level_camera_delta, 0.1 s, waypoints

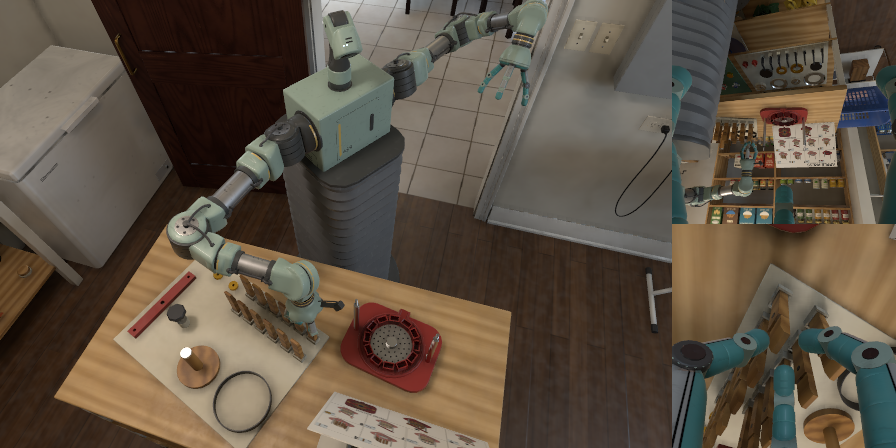R -122 1122 479, 0 100 0, -58 0 -81, 28, tips 0 -22 147, 19 11 147, -19 11 146. L 491 916 1145, -28 82 -51, 95 29 -6, 142, tips 0 82 147, 71 -41 147, -71 -41 147. Base. Camera 1279, -3 81 58, 100 4 0

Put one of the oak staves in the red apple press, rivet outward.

R500516500500500500499t500500500i500500500m499500500 L500500500500501499500 B500500500
